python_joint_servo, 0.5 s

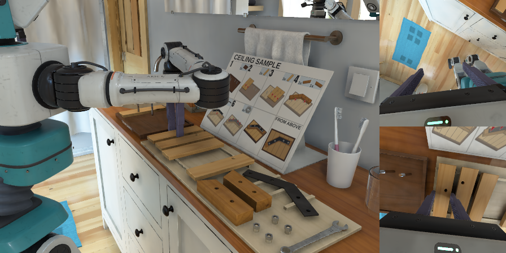R joints 87 69 -79 117 93 -98 83, 393 -313 38, 0 0 -100, -57 -82 0, 49. L joints 155 68 -115 121 -51 108 -125, 290 300 223, 0 0 -100, 0 -100 0, 128. Torso joints 346. Base. Camera -497 -796 439, 84 41 -36, 43 -90 -1
right.servo_j([1.524, 1.196, -1.380, 2.045, 1.621, -1.712, 1.454])
right.gripper.move(0.049)
left.servo_j([2.697, 1.182, -2.001, 2.115, -0.893, 1.890, -2.181])
left.gripper.move(0.128)
torso.move(0.346)
base.move(0.000, 0.000, 0.000)

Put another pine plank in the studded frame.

right.servo_j([1.656, 1.115, -1.353, 1.976, 1.723, -1.829, 1.487])
right.gripper.move(0.039)
left.servo_j([2.697, 1.182, -2.002, 2.115, -0.894, 1.890, -2.182])
